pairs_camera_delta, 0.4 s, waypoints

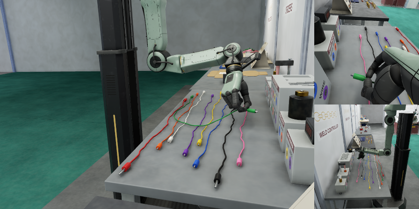R 348 25 1000, 43 90 -1, -70 33 -64, 0, tips 22 53 128, 24 73 130, 8 54 76, -14 52 67. Base. Camera 364, -5 -97 -25

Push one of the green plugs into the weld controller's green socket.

position x=+55 y=-9 z=+110 rotation rx=+0.4 ry=-15.7 rz=-4.1 thumb thumb_x=+1 thumb_y=+3 thumb_z=-2 index index_x=+1 index_y=-4 index_z=-2 middle middle_x=+0 middle_y=+0 middle_z=+0 ring ring_x=+0 ring_y=-1 ring_z=+0 | base forward=+0 left=+0 turn_left=+0.0
